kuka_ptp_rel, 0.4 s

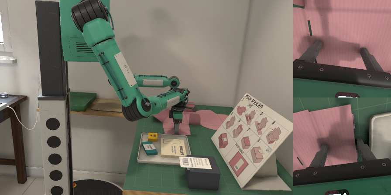R joints 26 11 -52 81 28 -87 59, 515 -37 14, 1 4 -100, -21 -98 -5, 70. L joints 17 13 -17 80 17 -89 -5, 575 242 15, 7 -2 -100, -34 -94 0, 96. Torso joints 795. Base. Camera 134 -1263 577, 16 94 -29, 99 -15 5

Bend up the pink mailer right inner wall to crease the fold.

R: PTP_REL {A1 1.00, A2 -0.99, A3 0.10, A4 -0.99, A5 0.44, A6 -0.25, A7 -0.78}
R: GRIP(69.7)
L: GRIP(96.4)
